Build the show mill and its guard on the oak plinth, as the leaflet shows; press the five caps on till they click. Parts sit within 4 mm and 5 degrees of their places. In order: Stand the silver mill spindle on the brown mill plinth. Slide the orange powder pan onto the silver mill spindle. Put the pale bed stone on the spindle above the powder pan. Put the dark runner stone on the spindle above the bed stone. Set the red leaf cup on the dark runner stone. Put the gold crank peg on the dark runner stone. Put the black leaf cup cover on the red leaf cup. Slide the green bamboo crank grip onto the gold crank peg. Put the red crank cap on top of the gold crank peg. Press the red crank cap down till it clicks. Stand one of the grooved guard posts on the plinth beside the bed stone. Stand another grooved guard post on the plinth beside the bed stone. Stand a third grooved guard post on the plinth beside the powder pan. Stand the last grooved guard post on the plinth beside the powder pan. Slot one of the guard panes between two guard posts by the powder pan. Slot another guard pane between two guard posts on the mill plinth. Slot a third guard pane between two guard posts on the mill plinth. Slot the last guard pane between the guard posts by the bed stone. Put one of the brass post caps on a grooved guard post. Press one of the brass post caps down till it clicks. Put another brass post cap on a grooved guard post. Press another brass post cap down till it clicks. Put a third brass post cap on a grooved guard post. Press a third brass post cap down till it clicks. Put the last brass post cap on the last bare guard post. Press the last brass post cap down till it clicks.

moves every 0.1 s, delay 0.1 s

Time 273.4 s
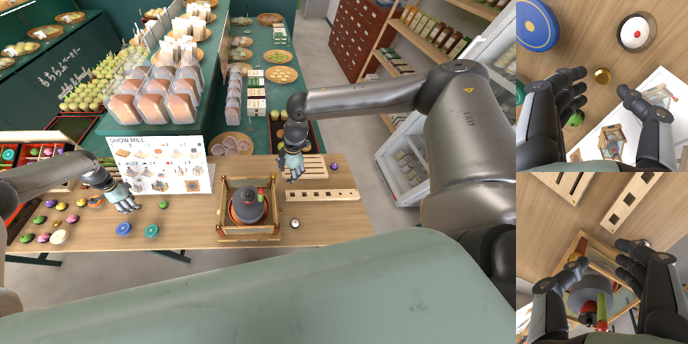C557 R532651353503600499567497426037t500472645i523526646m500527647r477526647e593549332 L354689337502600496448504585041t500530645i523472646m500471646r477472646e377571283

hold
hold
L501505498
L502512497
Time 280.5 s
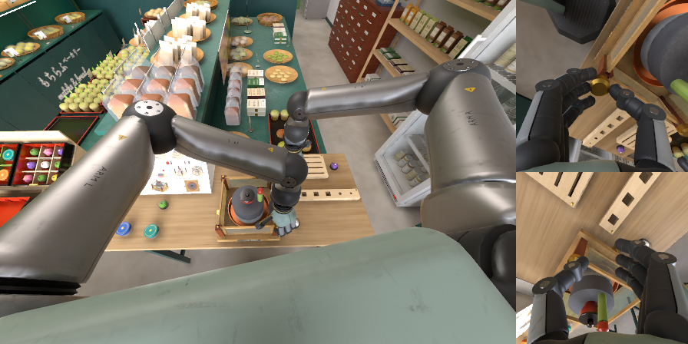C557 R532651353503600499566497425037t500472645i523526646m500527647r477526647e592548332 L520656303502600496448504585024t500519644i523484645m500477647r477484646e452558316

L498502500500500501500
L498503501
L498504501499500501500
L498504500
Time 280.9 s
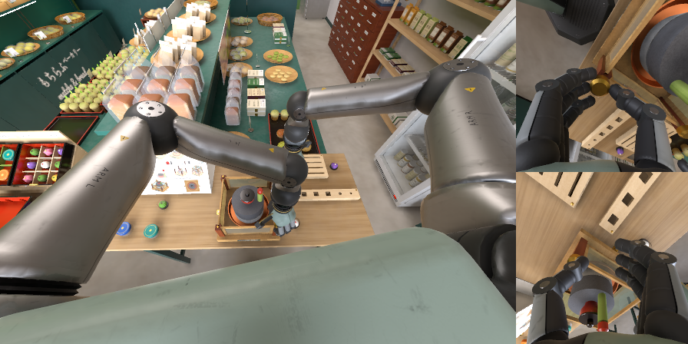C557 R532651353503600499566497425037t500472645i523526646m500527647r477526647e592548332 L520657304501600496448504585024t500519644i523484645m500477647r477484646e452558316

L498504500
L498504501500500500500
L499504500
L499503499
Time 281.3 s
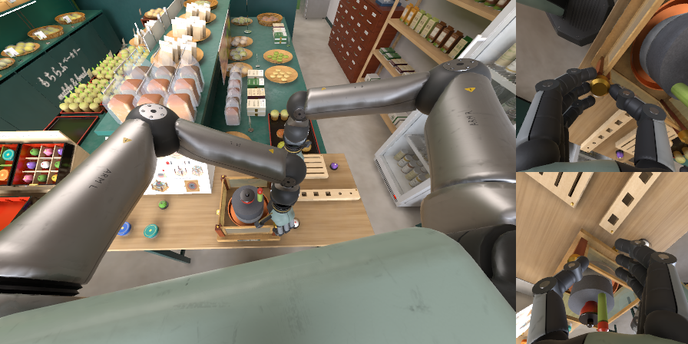C557 R532651353503600499566497425037t500472645i523526646m500527647r477526647e592548332 L519660305500600495448504585024t500519644i523484645m500477647r477484646e452560316

L499503498
L499503499
L499503499
L499503499
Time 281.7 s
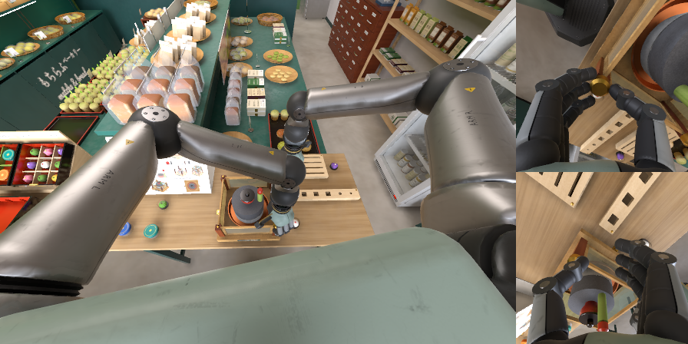C557 R532651353503600499566497425037t500472645i523526646m500527647r477526647e592548332 L519661305500600495448504585024t500519644i523484645m500477647r477484646e453561316

L499503498
L499502498
hold
L499500499
L499499499
hold
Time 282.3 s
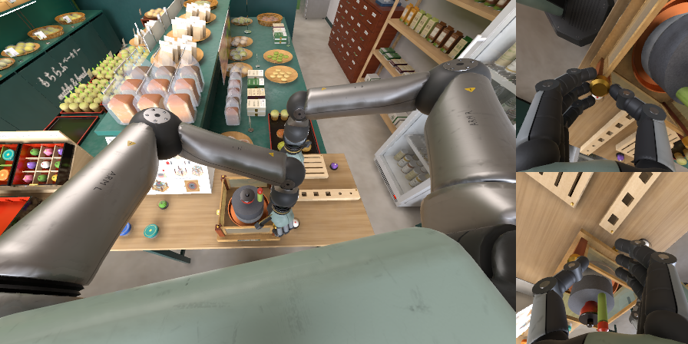C557 R532651353503600499566497425037t500472645i523526646m500527647r477526647e592548332 L519662305500600495448504585024t500519644i523484645m500477647r477484646e453562316

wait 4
Lt500496499m500507498
Lt500499500m500502500
Lt500501500m500499500
Li500499500r500499500
Lt500501500i500498500m500499500r500498500
Lt500501500m500499500
Lt500504500i500496500m500497500r500496500
Lt500507500i500493500m500495499r500493500
Li500493501m500497500r500493501
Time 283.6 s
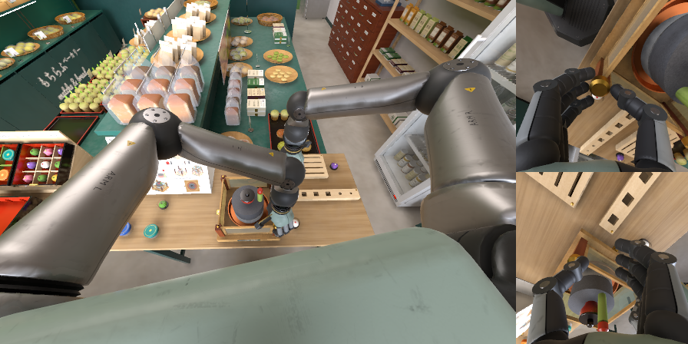C557 R532651353503600499566497425037t500472645i523526646m500527647r477526647e592548332 L519662304500600495448504585030t500522644i523481645m500474647r477481646e453562315

Li500494501m500499500r500494501
Lm500501500
L500494498m500503499
L501488496
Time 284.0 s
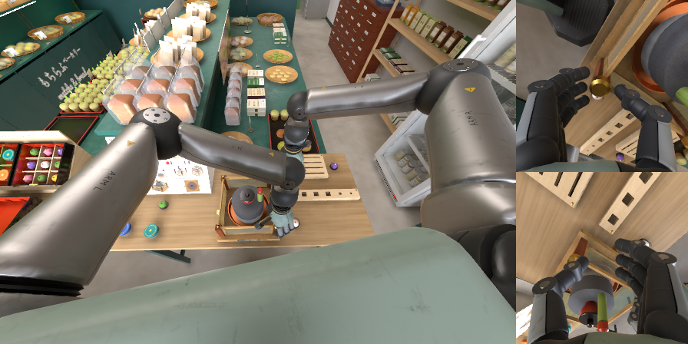C557 R532651353503600499566497425037t500472645i523526646m500527647r477526647e592548332 L519662304500600495448504585037t500527644i523475646m500472647r477475647e453562315

L503487491m500502500r500499500
L505490486
L507495485
L506501486
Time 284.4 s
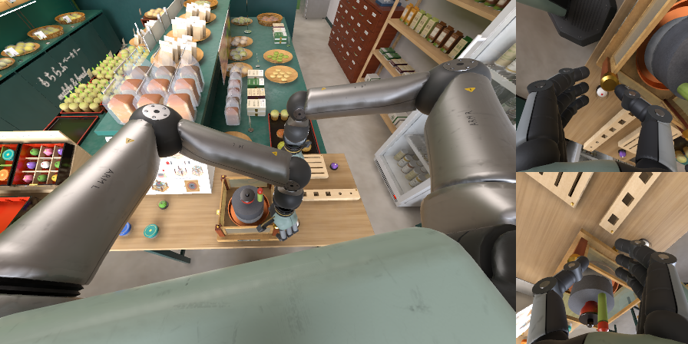C557 R532651353503600499566497425037t500472645i523526646m500527647r477526647e592548332 L521658301500600495448504585035t500527644i523475646m500474647r477474647e454560316

L503507490
L500510496
L499513497t500502501
L499515497
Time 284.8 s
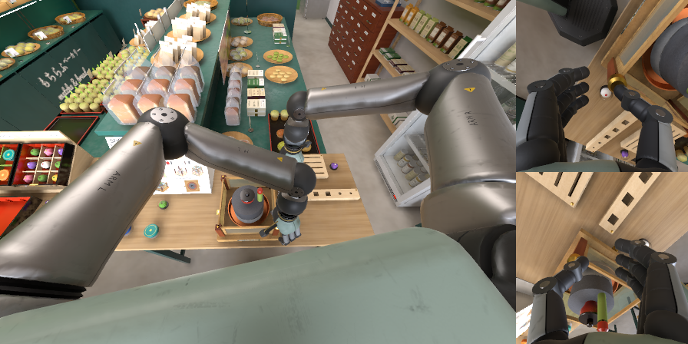C557 R532651353503600499566497425037t500472645i523526646m500527647r477526647e592549332 L523659299500600496448503585033t500525643i523475646m500474647r477474647e457561315

L499516497t500504503
L499517496t500505504
L499517496t500507505
L499516496t500508506
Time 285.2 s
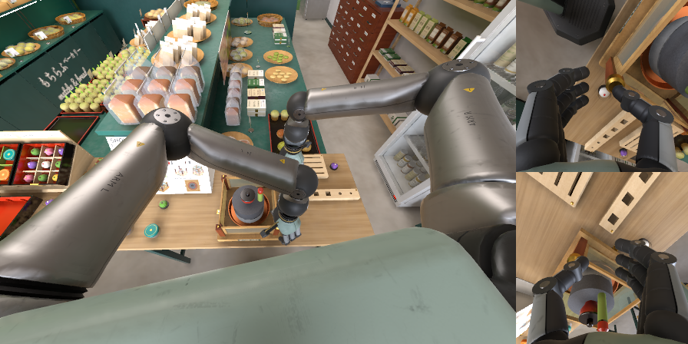C557 R532651354503600499566497425037t500472645i523526646m500527647r477526647e592549333 L523660299499600499448501585031t500523641i523475646m500474647r477474647e459561316

L499510496t500509506
L499504495t500510507
L498499496t500510506
L498495497496500499500
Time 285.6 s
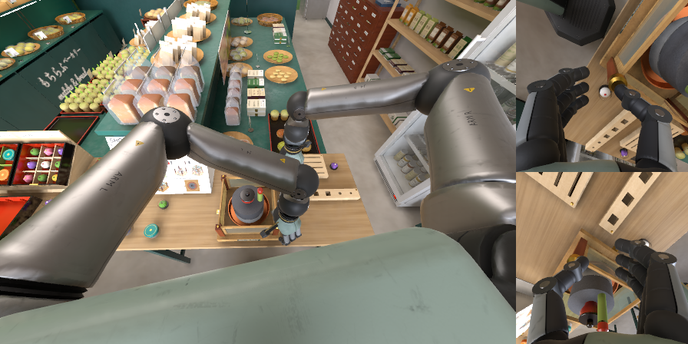C557 R532651354503600499566497425037t500472645i523526646m500527647r477526647e592549333 L523658298499600498448501585036t500528645i523475646m500474647r477474647e458561315

L498496498
Lt500501500
Lt500496498
Lt500494497
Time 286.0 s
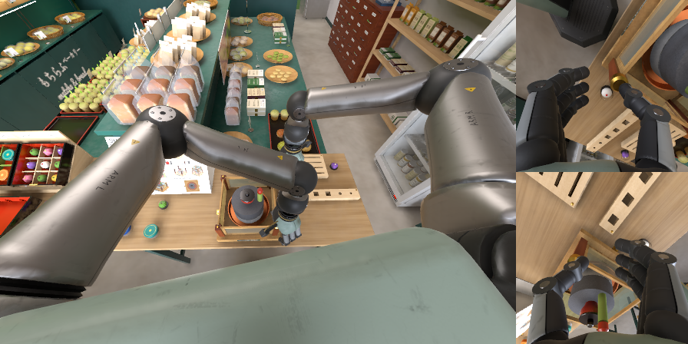C557 R532651353503600499566497425037t500472645i523526646m500527647r477526647e592548332 L523657298500600495448504585041t500533648i523475646m500474647r477474647e457560315

L499498499r500501500
L496489499500501500500t500500498i500497500m500497500r500497500e498485502
L489481499500503500500e494471503
L475482499500506500500e480475505
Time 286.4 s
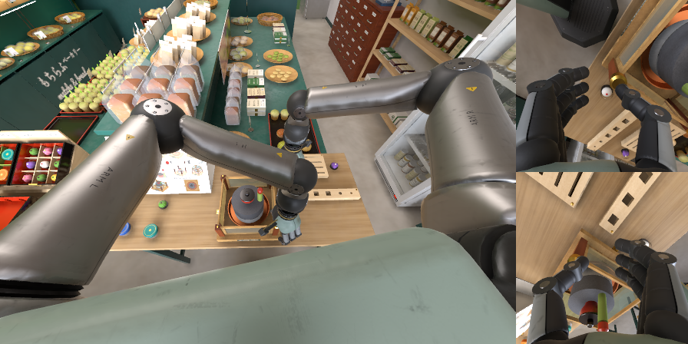C557 R532650353503600499566497425037t500472645i523526646m500527647r477526647e592548332 L522653298500600495449504586038t500529645i523474646m500473647r477473647e456556315

L462488499500509499500r500499500e464484504
L452497499500511499500
L447502499501512499500
L447505498501513499500
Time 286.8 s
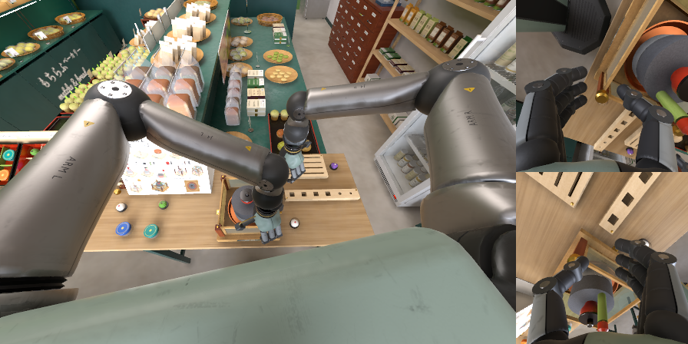C557 R532651353503600499566497425037t500472645i523526646m500527647r477526647e592549332 L505651298500600495462504592041t500530645i523472646m500471647r477471647e442550317

L448506498500513500500
L448506499500513500500
L448506499500513500500
L447507498501513500500
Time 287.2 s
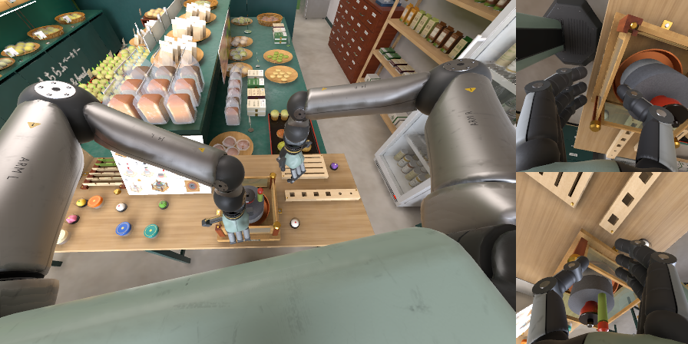C557 R532651353503600499566497425037t500472645i523526646m500527647r477526647e592549332 L482654298500600496481504598041t500530645i523472646m500471647r477471647e421548314

L447507498501513499500
L447507499500513499500
L448507499500513500500
L449508498501513500500
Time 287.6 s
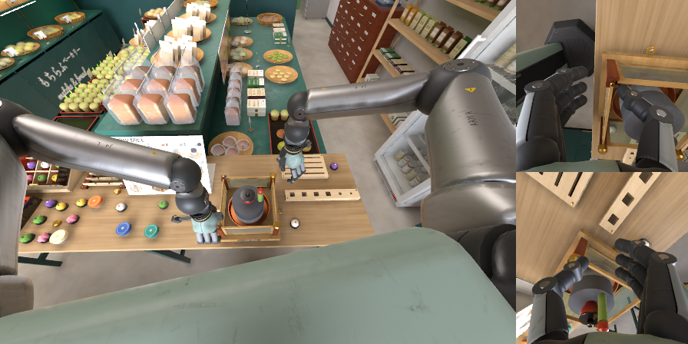C557 R533651353503600499566497425037t500472645i523526646m500527647r477526647e593549332 L459657298500600497501503600041t500530645i523472646m500471647r477471647e398548305

L449508498501513500500
L449508499501513499500e452511455
L449509499501513500500e455517449
L449510498501513500500e464511451
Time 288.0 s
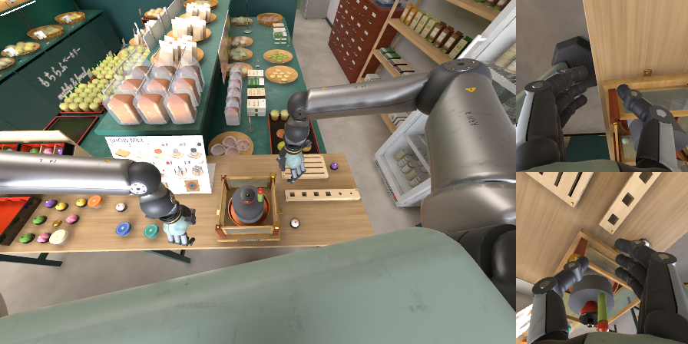C557 R533651353503600499566497425037t500472645i523526646m500527647r477526647e593548332 L436660298500600498520502598041t500530645i523472646m500471647r477471647e377549287

L449510499501513500500e469509451
L449510499501513500500e475508452
L449510499501513500500e481505456
L449509500501514500500e485507458
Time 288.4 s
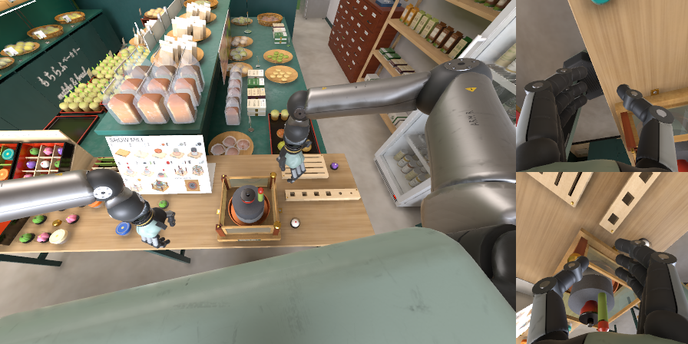C557 R533651353503600499566497425037t500472645i523526646m500527647r477526647e593549332 L414665298500600499538501592041t500530645i523472646m500471647r477471647e363554265

L449510499501514500500
L449510499501513500500
L450509499501513500500
L450509499501513501500
